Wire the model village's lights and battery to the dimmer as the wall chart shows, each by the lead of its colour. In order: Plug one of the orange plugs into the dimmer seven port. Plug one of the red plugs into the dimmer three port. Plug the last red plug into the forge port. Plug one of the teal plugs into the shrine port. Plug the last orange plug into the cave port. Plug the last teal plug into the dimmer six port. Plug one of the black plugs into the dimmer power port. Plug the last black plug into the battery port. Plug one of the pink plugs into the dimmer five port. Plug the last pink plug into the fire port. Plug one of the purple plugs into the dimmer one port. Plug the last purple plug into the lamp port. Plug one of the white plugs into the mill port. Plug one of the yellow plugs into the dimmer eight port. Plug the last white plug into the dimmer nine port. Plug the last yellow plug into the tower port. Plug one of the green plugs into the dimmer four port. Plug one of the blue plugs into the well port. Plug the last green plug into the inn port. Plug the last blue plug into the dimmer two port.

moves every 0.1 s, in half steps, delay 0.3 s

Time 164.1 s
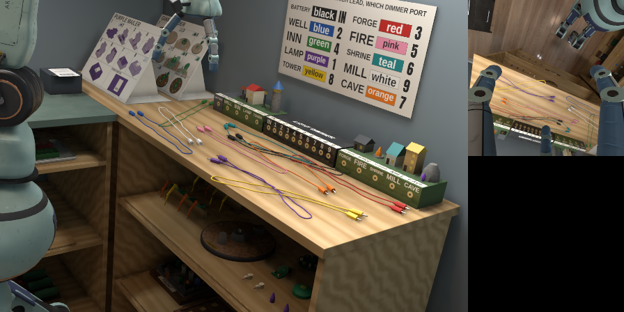C520 R482551546500600501447499585142t500418647i571541647m429541647e395485537

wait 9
Rt500501500i499500500m501500500
R500496500t500512500i490494500m510494500
R500492500
Rt500511500i491495500m509495500
Rt500507499i491495499m509495499
Rt500506500i491495500m509495500
Rt500505500i491495500m509495500
Rt500506500i490494500m510494500
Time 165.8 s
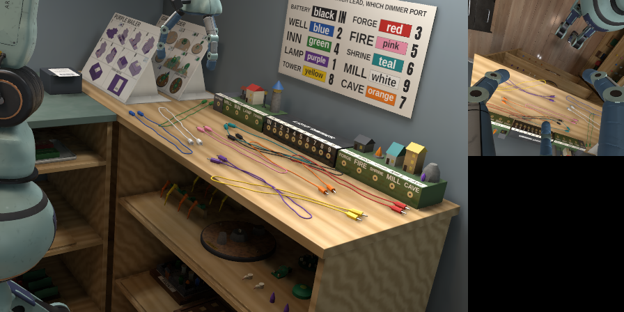C520 R482550546500600501447499585123t500431647i560535647m440535647e395485537

Rt500507500i490494500m510494500
Rt500508500i490494500m510494500
Rt500508500i490494499m510494499
Rt500508500i490494495m510494495 B507500500
Rt500508500i490494491m510494491 B521499501
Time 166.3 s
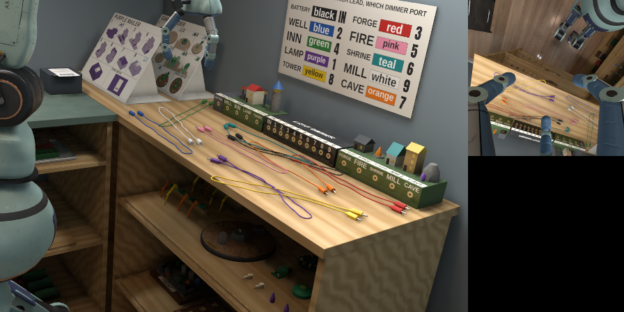C520 R482550546500600501447499585094t500441647i546526647m454526647e395485537

Rt500508500i489494487m511494487 B536498501
Rt500511495i490494490m510494490 B548497502
Rt500512491i490495494m509495494 B555497502
Rt500512488i491495498m509495498 B557497502
Rt500513490i495497499m505497499 B554497501
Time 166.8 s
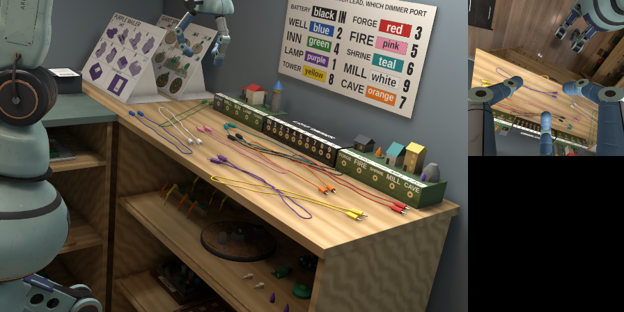C520 R491550552500600501447499585061t500453647i530517636m471517636e402485540

Rt500510494i496497500m505497500 B545498501
Rt500507497 B534498501
Rt500505499i498499500 B519499501
Rt500504500
Rt500505500
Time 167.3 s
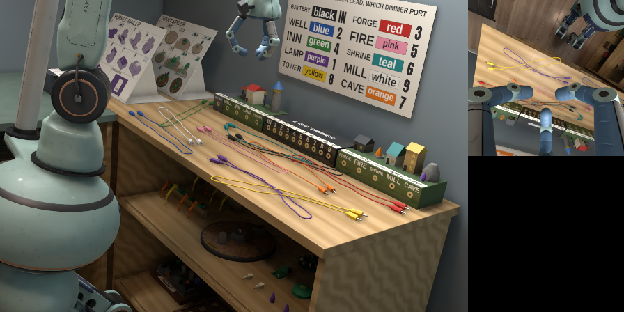C520 R515551565499600501447499585035t500471633i520512633m480512633e428485555

hold
hold
hold
hold
hold
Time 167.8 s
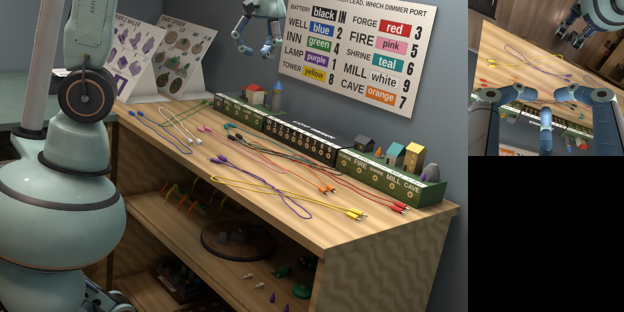C520 R518550567500600501447499584027t500478633i519511633m482511633e432485557

hold
R500492500e500492500
R500476500e500478500
R502460501e500464500
R502450501e501456498
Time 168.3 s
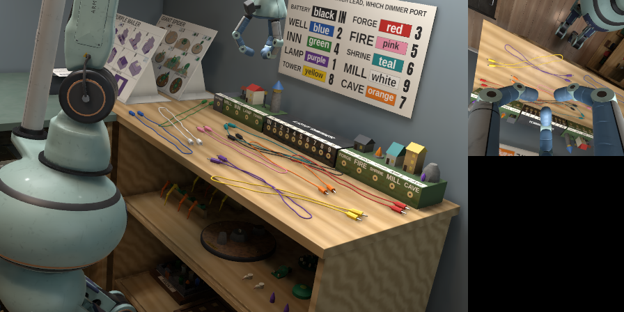C520 R519550567500600501447499584027t500479632i519511633m482511633e432485557

R502448501500500500500e499454497
R502454501e499454497
R499458502e499454497
R499458502e499454497
R502462501e499454497
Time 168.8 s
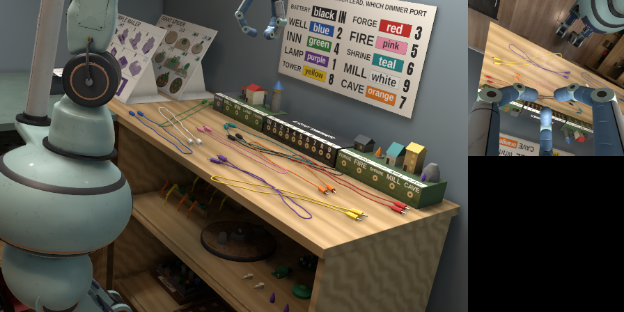C520 R519538568500600501446499584027t500479632i519511633m482511633e432475557

R500470500e501454498
R498484499e501462498
R498498499
R498504499
hold
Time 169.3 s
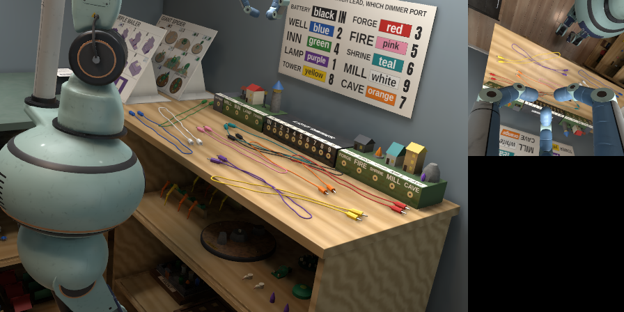C520 R519528568500600501447499584027t500479632i519511633m482511633e432463556

hold
hold
R514508503506510500500
R522520504515522499500
R532534505524538498500
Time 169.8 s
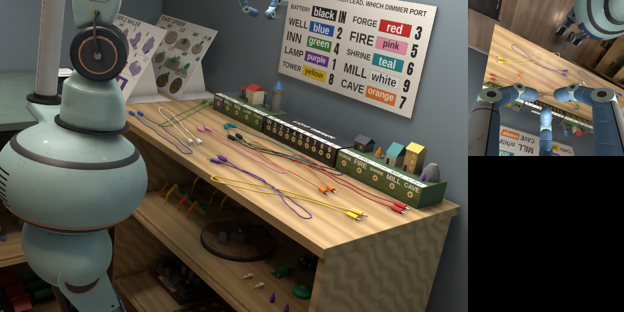C520 R518528567500600501447499584027t500479632i519511633m482511633e432461556

R542544509530550498500
R545550510535556498500
R543550509534556500500
R537546509533558502500
R531542509533560502500
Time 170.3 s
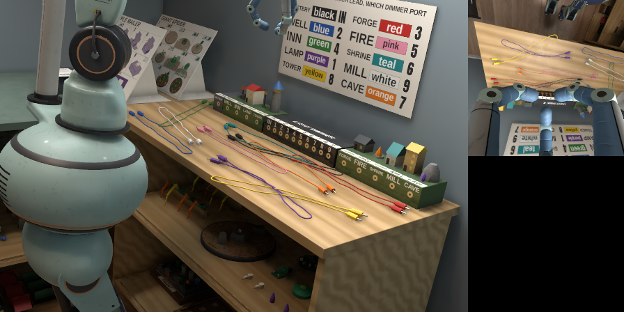C520 R527537570504598520475482595027t500479632i519511633m482511633e437461557

R523538506532560501500
R519536507531560503500
R518534509530560505500
R519536507530560506500
R523540508528560510500
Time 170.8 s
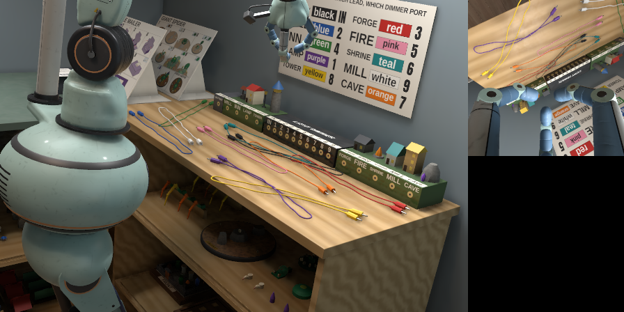C520 R536548573519588543528453584027t500479632i519511633m482511633e443461556

R524544509528560512500
R526546510528558512500
R526548510527560514500
R528548510524560515500
R528548512524560517500
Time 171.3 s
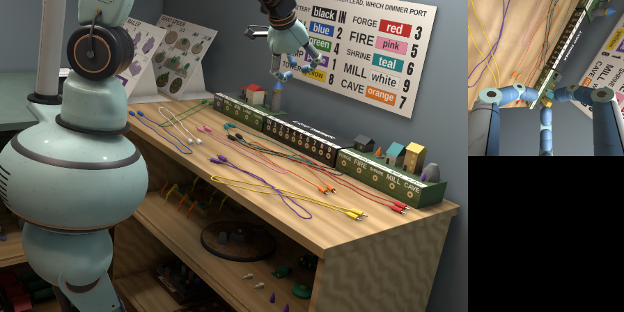C520 R543559575538579549570441540027t500479632i519511633m482511633e446462555

R529552513519560518500
R531556513515560518500
R535562515505558517500
R539568516496554516500
R535562515491544512500
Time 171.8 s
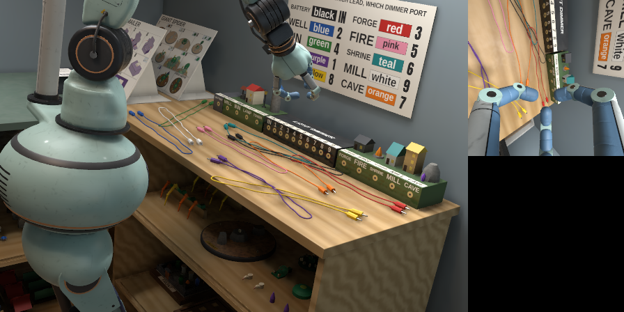C520 R551573578551577539586452483027t500479632i519511633m482511633e455464556

R531552513489534507500
R528546512487530502500
R524542511487532500500
R525544513487540495500
R527548514486548491500
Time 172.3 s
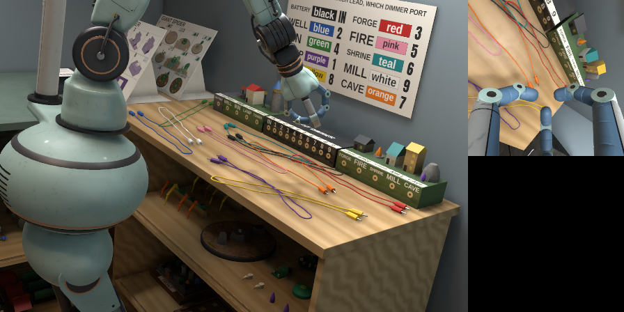C520 R560591580553584513576459449027t500479632i519511633m482511633e470470562

R525544513491556488500
R519536511498562489500
R514526507504564489500
R512520507509564488500
R511516506511564487500
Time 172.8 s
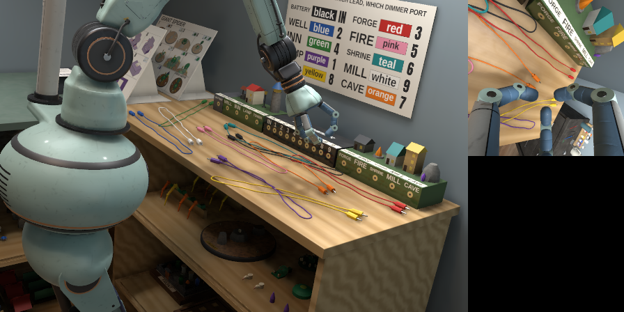C520 R566603582555581480545451426027t500479632i519511633m482511633e483480574

R509514505511564487500
R507510505511564487500
R508508503513564488500
R506506502512564490500
R506506500514564490500
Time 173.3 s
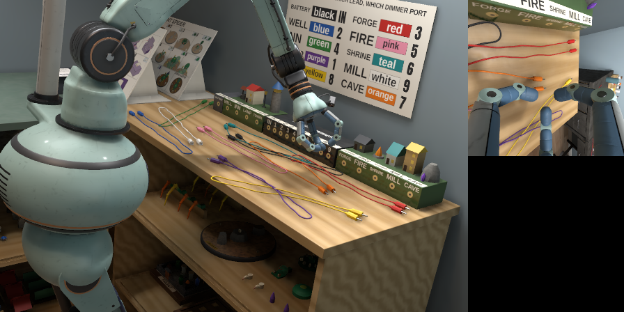C520 R569608583544578456488456411027t500479632i519511633m482511633e491490584

R506512500512554491500
R509524499508542495500
R511542500505524498500
R513552500503508499500
R511544500
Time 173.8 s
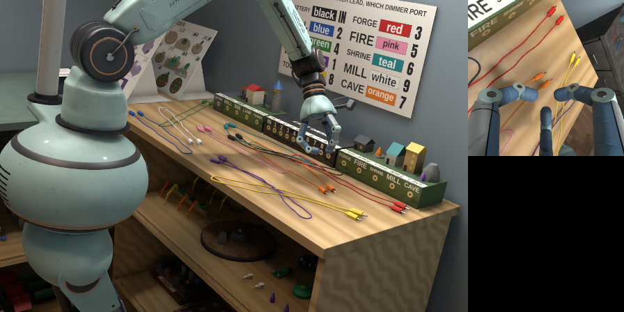C520 R570611583522581446438470428027t500479632i519511633m482511633e498499587

R507532498500500500500
R504516499
hold
hold
hold
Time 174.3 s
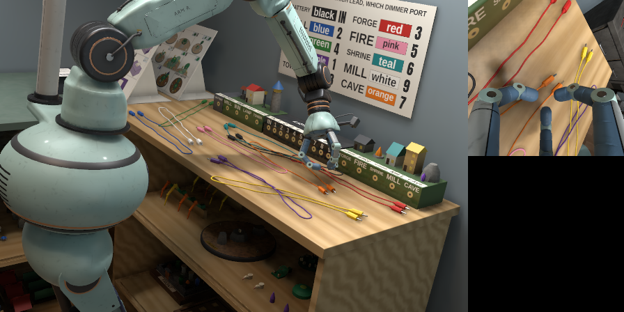C520 R572622583519582446432471433027t500479632i519511633m482511633e504509589

R510508484501502498500
R520516469501504498500
R521522465500504500500
R517524470
R513522481500502500500
R512520491
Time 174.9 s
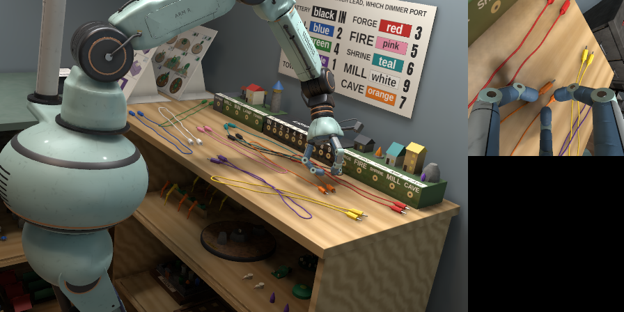C520 R575624579518582446431472434027t500479632i519511633m482511633e506511587

R515512499
R518506502
R512506502m498500501
R500508500m497500502
R493510502m495500503
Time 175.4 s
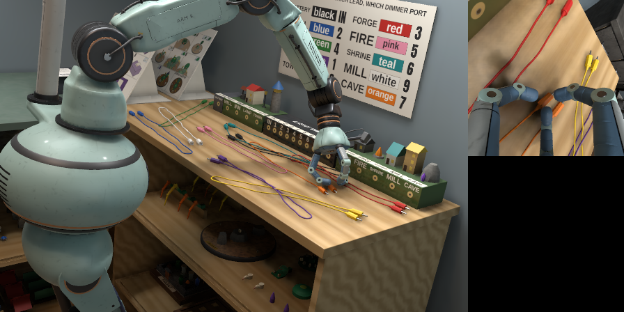C520 R578629576517582446430471435026t500479632i519511633m483511632e509516586

R492510504
R494510504m492499505
Rm491499505
Rm498500501
Rm500500499
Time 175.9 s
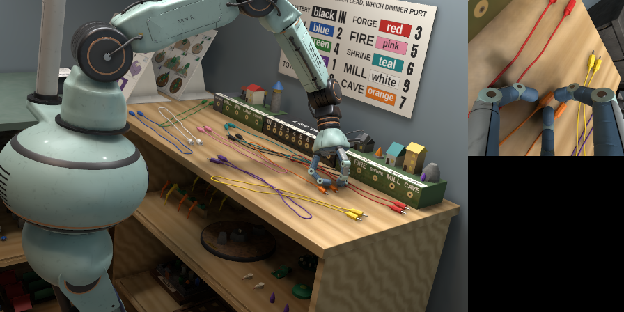C520 R579630576517582446430471434025t500479632i519511633m486512630e510517586

hold
Rt500499501
Rm501500500
hold
hold
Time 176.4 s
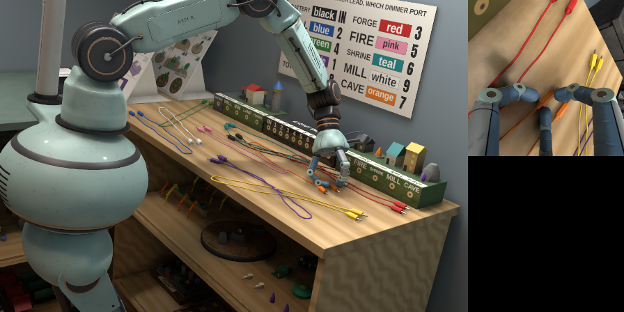C520 R578631577518582446430472435027t500479632i519511633m480511633e510518586

R497504497
R496506492t500505500i496497500m505498500
hold
Ri496497500m505497500
R497504497t500504500i495498500m504497500
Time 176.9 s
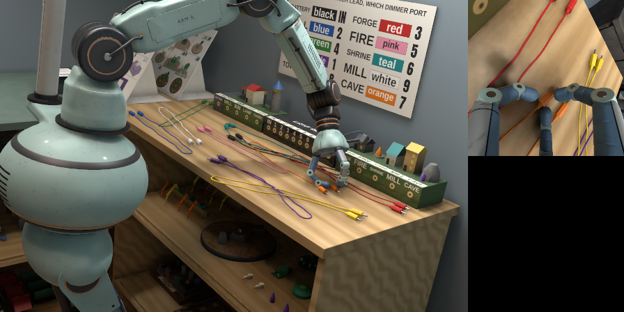C520 R578631576518582446430472434027t500478633i519511633m481511633e510517586

Rt500504500i495498500m504497500
Rt500504500i495498500m505497500
Rt500499500i495497500m501500500
Rt500501499i499499499m502499499
Rt500504497i496497497m505497496
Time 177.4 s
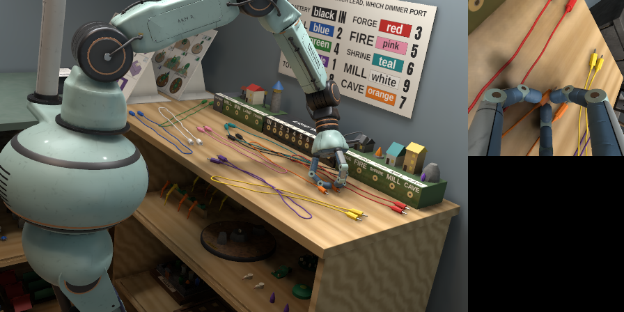C520 R578631576518582446430472434013t500485633i512507633m488507633e510517586

Ri495497497m506496496
Rt500505498i495497497
R499496497m506495495
R499486497t500506497i495497497m507495495
R500476500t500505497i497498498m506495495
R500472500t500504498i499499500m505495496
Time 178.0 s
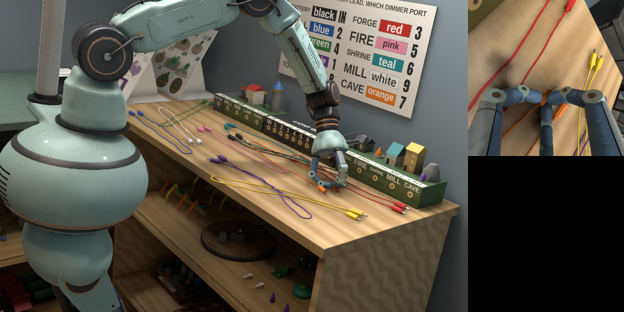C520 R578631576518582446430472434010t500485633i509505631m489507633e510517586

R500474500
R500476500
R500486500
R500494500
hold
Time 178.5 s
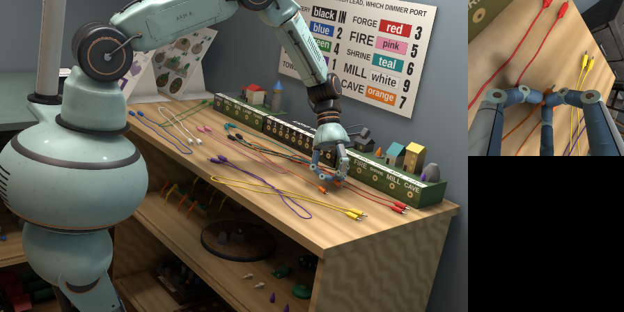C520 R578626576518582446430472434007t500485633i507504629m490508633e508513585

hold
R498488506
R494474511500498500500
R490460522501490498500
R484454532499480497500
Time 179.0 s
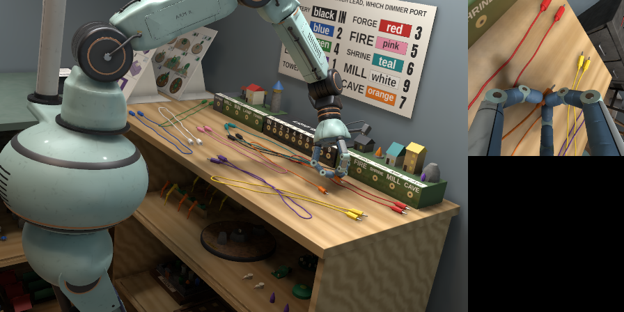C520 R578623576518582446430472434007t500485633i507503630m490508633e508512585

R478458543497464497500
R476470549498448495500
R475480551498438495500
R473486552498436495500t500505497i498500499m505495495
R473490552498436495500i497499499m506494495
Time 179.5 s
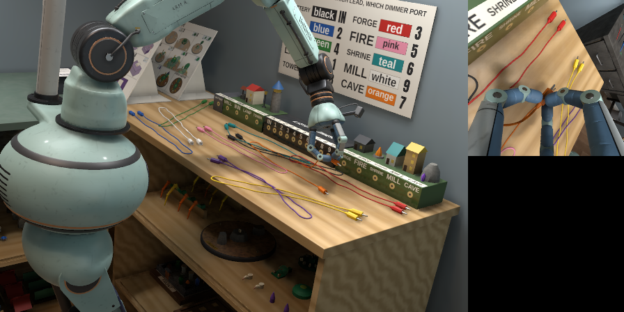C520 R575613583528581449441472424007t500485633i507503630m490508633e500502587

R475494551498438495500i497499498
R477498547499442496500
R478500543499446496500i498499499
R481504540499450496500t500506496
R482506538498452495500
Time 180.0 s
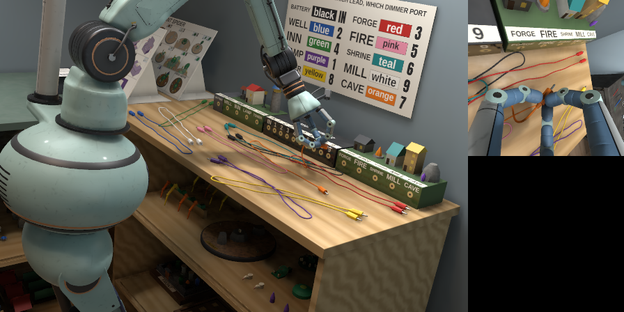C520 R569609596554578469486472405007t500486633i506503630m490508633e489490588

R483508534499456496500
R486508533499458497500
R486510533499456497500
R486512533499456496500
R485516535499454496500
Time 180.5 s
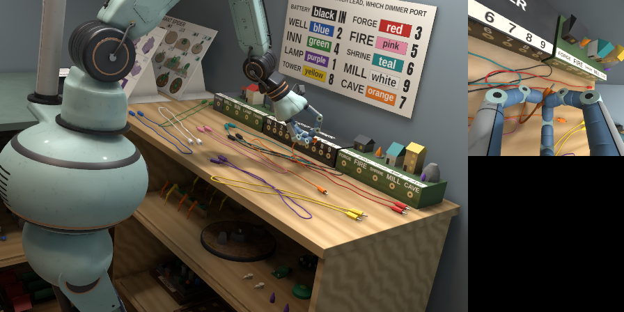C520 R563610609567575500534470411006t500486633i505503629m490508633e486487586

R486520538499454496500
R491524537499458497500
R500528534499466497500i500500501m505493495
R511532529501480498500
R521534525501492498500
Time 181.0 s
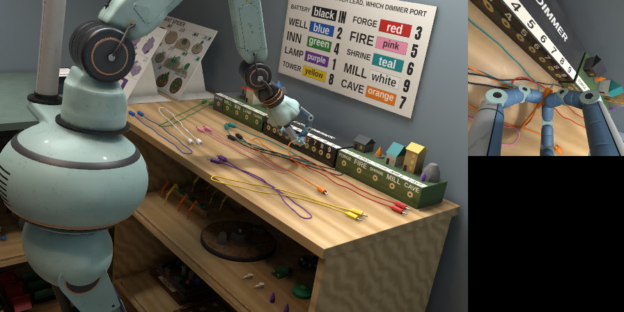C520 R560613618565573523563467430006t500486633i505503629m491508633e488488585

R521528518t500504497i501501502m503494496
R515520512
R507510505
Rm503494496
hold
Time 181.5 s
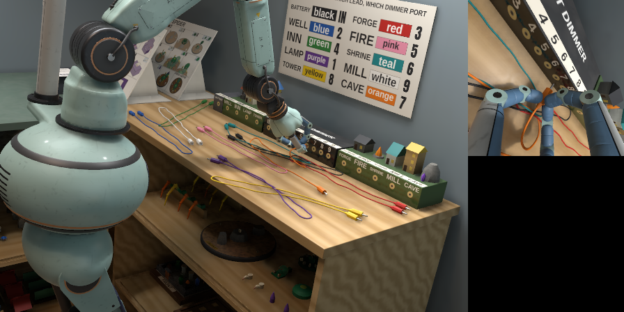C520 R562622627560572535575465444006t500486633i506503629m491508633e495496588

hold
R509504503500504500500
R516506508500508500500
R516504510
R511502506500502500500
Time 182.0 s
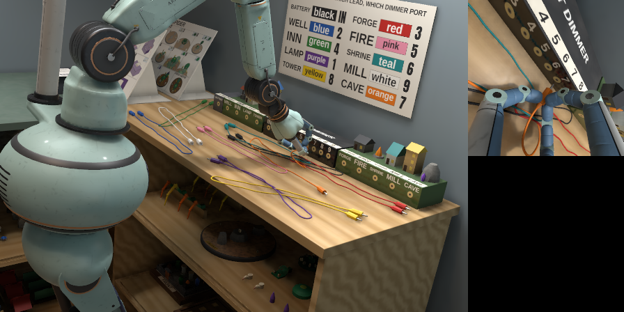C520 R563624627560572535575465444007t500485633i506504630m490508633e496498588

R507500505i500499500
R503498503503500499500
R502500501505498491500
R502500501511494483500
R500500500512490479500
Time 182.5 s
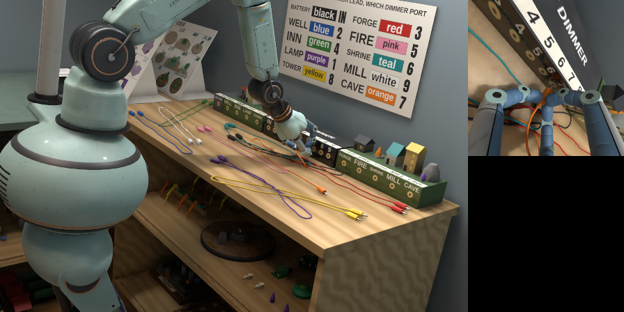C520 R566624629561572533573465441007t500485633i507504630m490508633e497500590

R499500502514490479500
R499500502514492479500t500503498i501501501m502495498
R499502502511492481500
R500502500507494488500
R502500501504498495500m505497497
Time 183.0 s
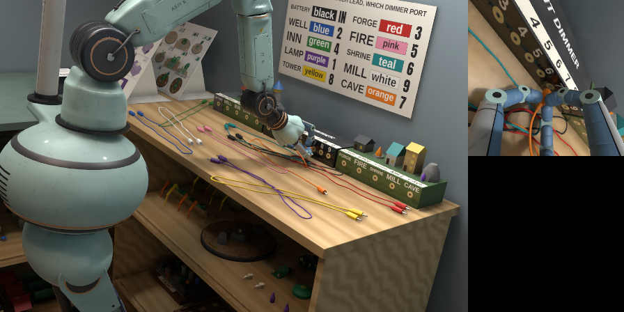C520 R566624629569557544571460442007t500485633i507503630m489508633e500503590

hold
Ri499500500
Rt500504498i499500499m505496496
Rm505495496
Rt500505497i497498498m507494495
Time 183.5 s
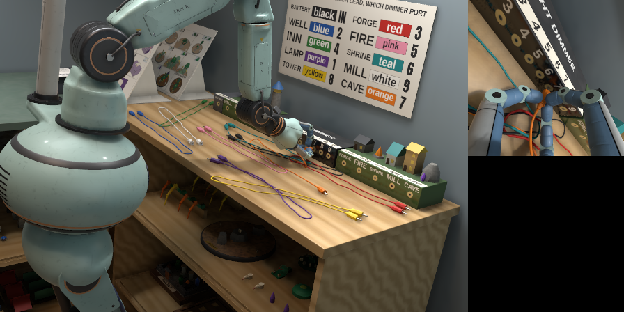C520 R567624630572550549569457442008t500485633i507504631m489508634e503507589

Rt500506497i497498498m508493494
Rt500507496i496498497m509493493
R503502503i496498497m510492493
R505502504t500508495m510492492
R505500504t500508496
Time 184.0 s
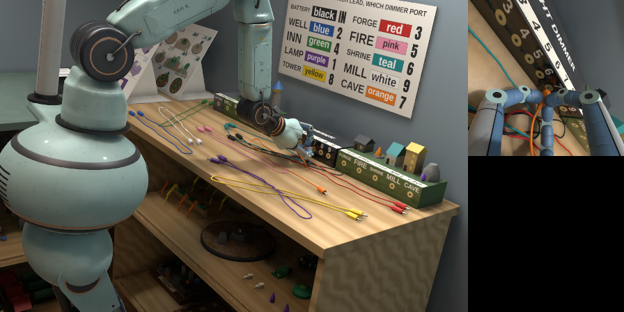C520 R567624630572550549569457442007t500486633i506503630m489509633e503507589

R507500505
R507502505i496497497
R507502505
R505502504
hold
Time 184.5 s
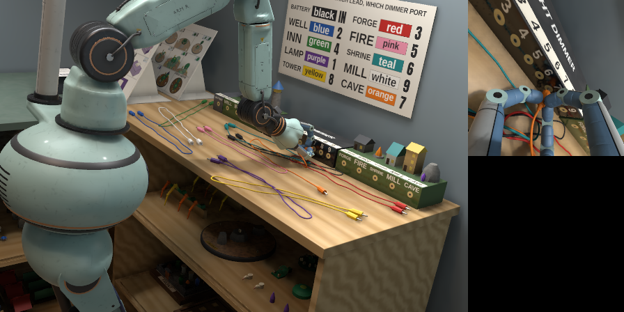C520 R567624630572550549569457442006t500486633i505503629m490509633e503508590

hold
Ri497498498m509492493
R501500503t500503497i502501501m504495496
Rt500499499i507504503m498498498
Rt500497500i509505504m496499500
R500502500t500497500m496499499
Rm497500500
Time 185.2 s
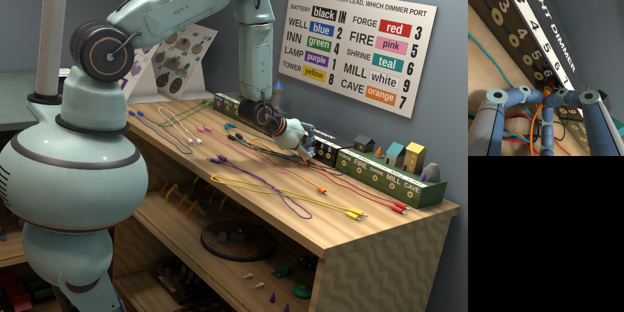C520 R568624630572550549569457442006t500486633i505503629m490509633e503508590

Rm498500500
Rm499500500
R493500495
R486500491m501500500
R486502491500496500500
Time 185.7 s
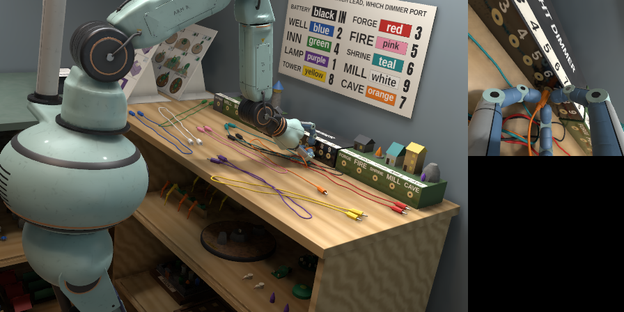C520 R568624630572550549569457442017t500483633i514508633m485508632e503508590

R492504493500492500500t500501500
R497502497500494500500
hold
R500500500
Rt500505500i496498500m504498500
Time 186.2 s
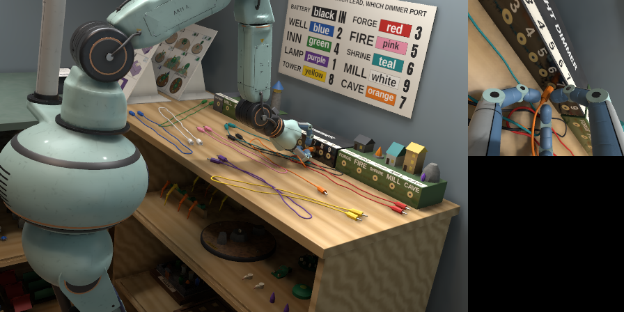C520 R565625629570550551571457444017t500483633i514508633m486508632e504508588

hold
Ri495497500m504498500
Rt500504500i495497500m504497500
Rt500504500i495497500m504497500
Rt500504500i495497500m504497500
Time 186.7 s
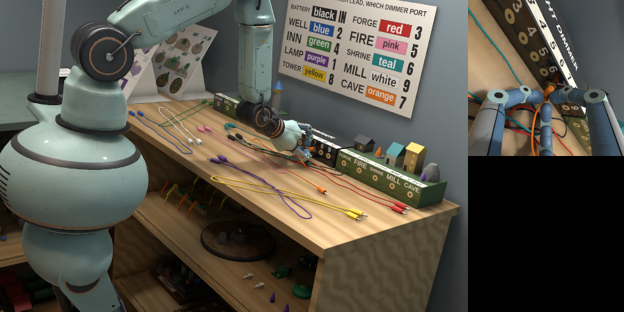C520 R565625629570550551571457445009t500488632i511507633m489507633e504508588

Rt500501499i499499499m501499499
Rt500504497i495497496m505497496
Rt500506496i492496494m508495494
Rt500508495i491495493m510495493
hold
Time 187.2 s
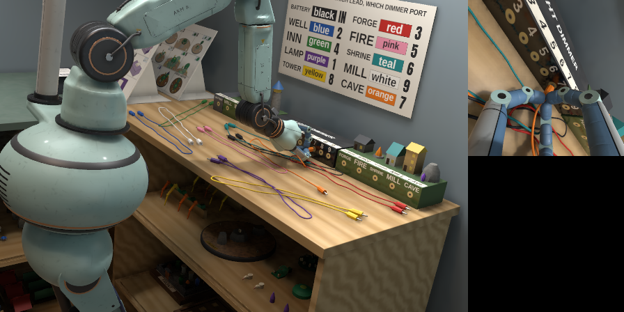C520 R565625628570550551571457445004t500490634i508504634m491505634e504508588

R507500505
R514500509t500507495
R517500511
R517502512
R517500512
R513500511
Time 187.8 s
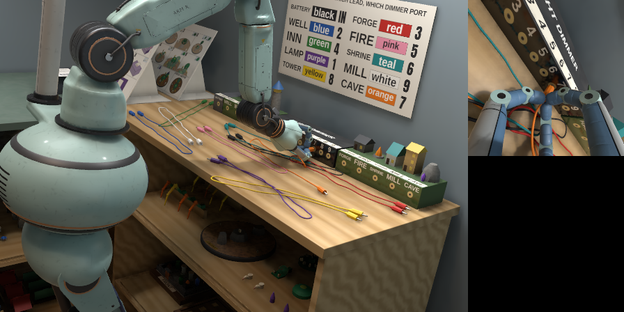C520 R566625629570550551571457445004t500490633i507504633m490505633e504508588

hold
R514502509
R514502509
hold
hold
R507502505
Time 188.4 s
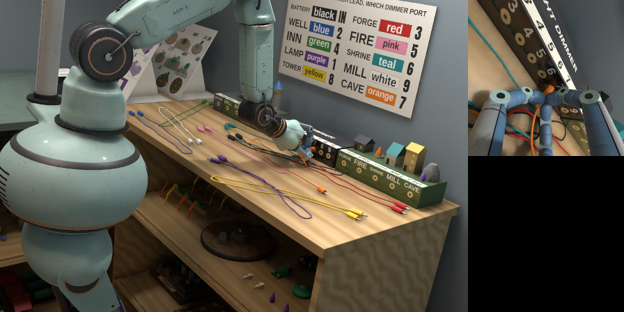C520 R567625630570550551572457445004t500489633i507504632m490505633e504508588

R502502501i492495495m510495494
R502502501t500503497i497498497m505497496
Rt500495499i505503499m497502498
Rt500489500i511506500m492505499
Rt500488501i512507501m490506500
Rt500492500m492505501
Rt500498500i504502501m496502501
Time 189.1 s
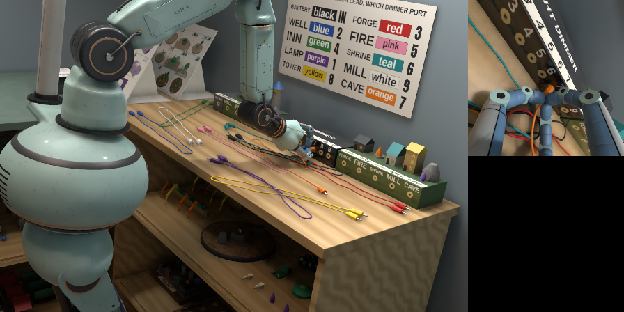C520 R567625629570550551571457445004t500489632i507504632m490505633e504508588

hold
hold
R496500499
R493498495
R486494491
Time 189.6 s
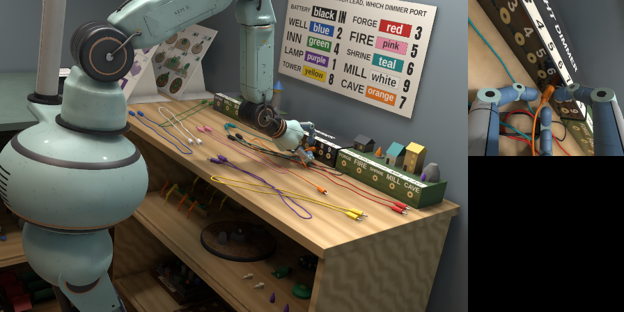C520 R567625630570550551571457445027t500478633i519510633m481511633e504508588

R481492487
R486496491
hold
R500500500
hold
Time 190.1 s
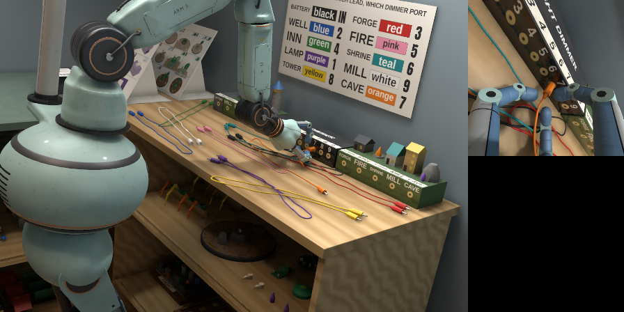C520 R564624628570550551571457445027t500479633i519510633m481511633e503507588

R499498497
R490490492
R480478484
R470462472498502499500
R470452459492506497500
